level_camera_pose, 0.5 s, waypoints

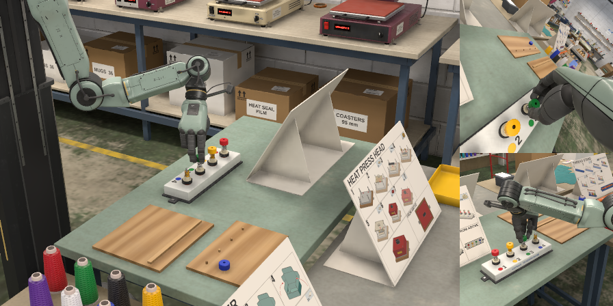R -107 889 1831, 0 100 0, -17 0 -99, 19, tips 19 37 149, 31 76 150, 8 76 150, -14 52 67. Base. Camera 988, -1 43 90, 100 2 0
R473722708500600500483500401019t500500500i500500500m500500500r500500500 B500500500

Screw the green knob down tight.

R473722708500600500484500401004t502506499i499496499m500497499r500499500
